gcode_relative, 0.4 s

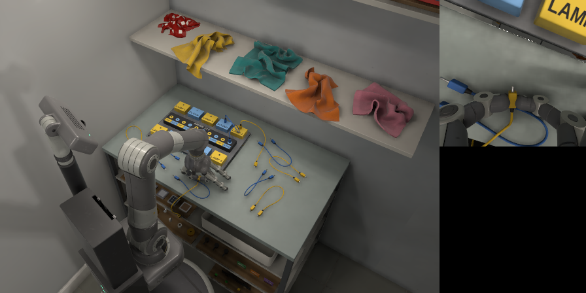R 422 126 3, 4 2 -100, 55 -84 1, 6, tips 0 -16 157, 30 126 155, 0 13 159, -30 127 155. Base. Camera -233 -691 1381, 46 48 -74, 73 -69 0

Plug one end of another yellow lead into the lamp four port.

G91 G1 X0.4 Y0.0 Z7.3 A0.0 B0.0 C0.0 S0.0
